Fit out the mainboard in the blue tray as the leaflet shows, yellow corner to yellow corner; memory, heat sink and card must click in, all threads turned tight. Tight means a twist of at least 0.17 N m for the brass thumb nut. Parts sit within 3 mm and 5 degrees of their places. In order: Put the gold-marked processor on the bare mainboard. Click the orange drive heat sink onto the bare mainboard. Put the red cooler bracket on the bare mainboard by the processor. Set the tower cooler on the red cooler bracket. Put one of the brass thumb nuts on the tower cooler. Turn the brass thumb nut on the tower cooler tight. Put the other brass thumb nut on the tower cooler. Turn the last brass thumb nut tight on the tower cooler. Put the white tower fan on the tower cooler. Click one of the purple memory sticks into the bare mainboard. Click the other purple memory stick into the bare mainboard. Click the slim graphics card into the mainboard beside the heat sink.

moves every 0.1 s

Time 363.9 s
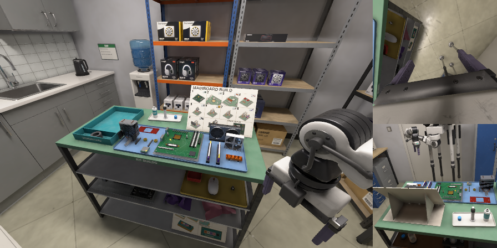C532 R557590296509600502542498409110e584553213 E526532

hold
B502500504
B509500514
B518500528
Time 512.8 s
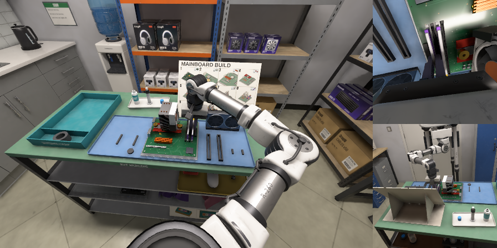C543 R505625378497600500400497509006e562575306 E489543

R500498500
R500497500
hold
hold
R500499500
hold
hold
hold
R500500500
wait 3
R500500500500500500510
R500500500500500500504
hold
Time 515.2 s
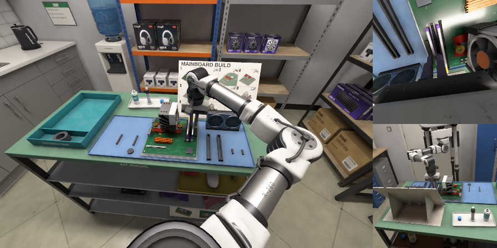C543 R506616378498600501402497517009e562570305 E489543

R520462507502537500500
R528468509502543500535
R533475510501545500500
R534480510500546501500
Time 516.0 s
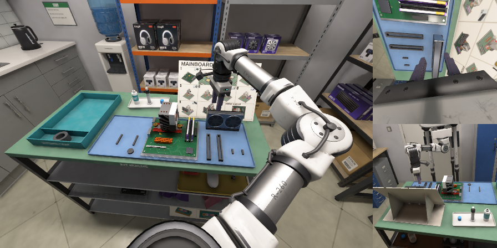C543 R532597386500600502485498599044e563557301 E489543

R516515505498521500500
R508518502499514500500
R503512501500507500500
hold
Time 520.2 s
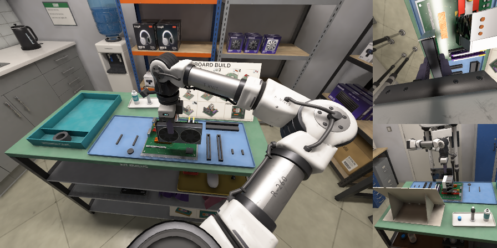C543 R483598349501600499510500600024e558549303 E489543

R451513501
R469518504
R486519503
R496512502
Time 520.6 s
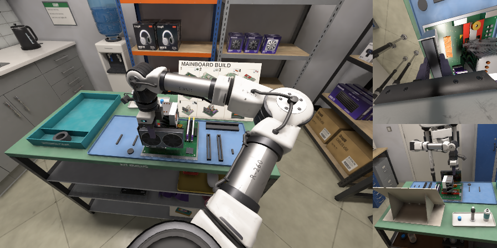C543 R465605349501600499509501600024e549550313 E489543

hold
hold
hold
R497500500501500499500
R495501500
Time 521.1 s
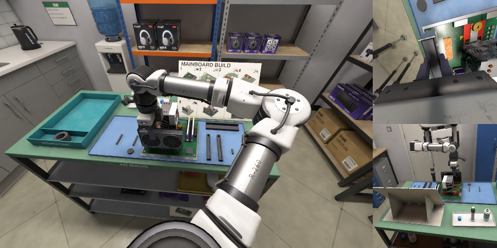C543 R465607349501600500510500600024e548550314 E489543

R496502500
R499502500
R501503500
R501503500
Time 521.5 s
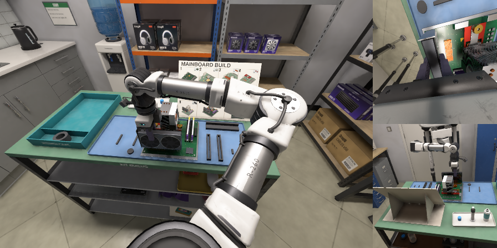C543 R464608349501600500509500600024e547551314 E489543

R500502500
hold
hold
R500499500
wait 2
R500502500
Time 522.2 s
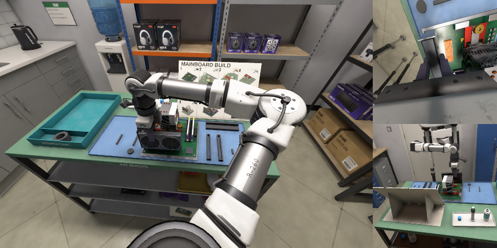C543 R464609349501600500509500600024e547551314 E489543

R500504500
R500506500
R500506500
R500508500
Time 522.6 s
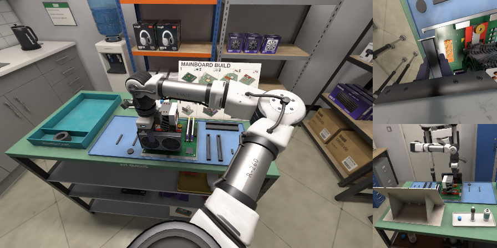C543 R464610350501600500509500600024e547552315 E489543

R500509500
hold
hold
R499505499
R499502499
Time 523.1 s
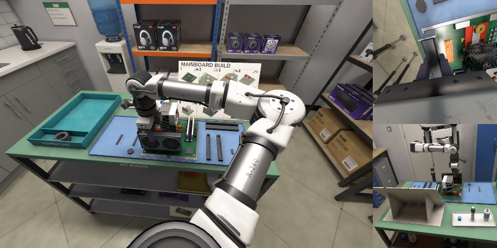C543 R464610350501600500509500600024e547552315 E489543

R499499499
R499496499
hold
hold
R500498499
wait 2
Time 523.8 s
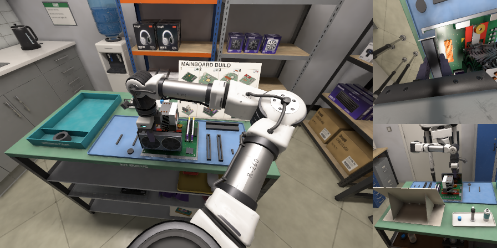C543 R464610349501600500509500600024e548552314 E489543

hold
R500499500
hold
hold
hold
R500500500500500500512
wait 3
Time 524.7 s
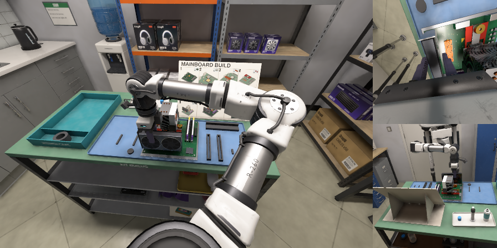C543 R464610349501600500509500600036e547552315 E489543

hold
hold
R500487499
R500474499
R503466499502500499500
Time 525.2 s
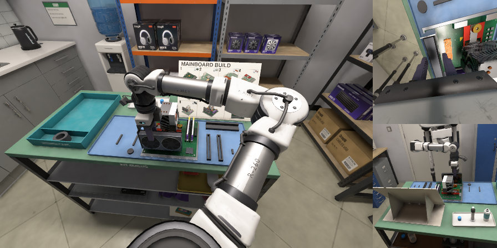C543 R464604349501600500510500600036e547549314 E489543

R509465497504500499500
R525470492506500498500
R541477486509500497540
R554483482513500496540
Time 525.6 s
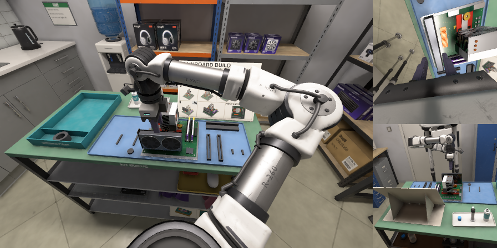C543 R474591346504599510509490599036e555543303 E489543

R560486480516500495540
R562487479517500495540
R561487479516500495540
R556488481513500495526
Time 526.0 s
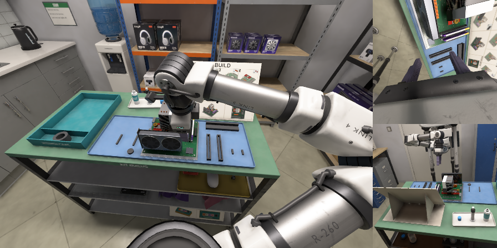C543 R500585337510594534508466594078e573546275 E489543

R549490483510500496500
R537492487507500497500
R526495491504500498500
R513498495
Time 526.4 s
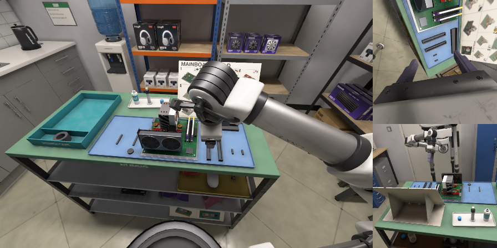C543 R516582331514589544506455589089e580555255 E489543

hold
hold
hold
hold
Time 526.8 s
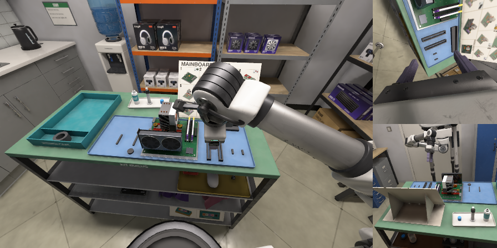C543 R518582331514589544506455589089e580555254 E489543

hold
hold
hold
hold
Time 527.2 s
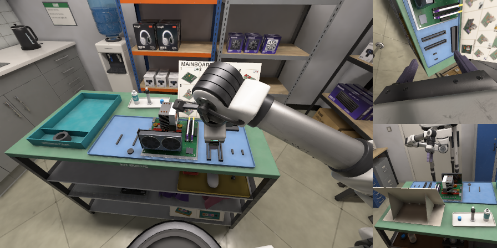C543 R518582331514589544506455589089e580555254 E489543

hold
hold
hold
hold
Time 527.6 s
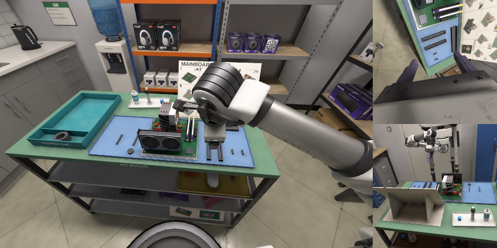C543 R518582331514589544506455589089e580555254 E489543

done
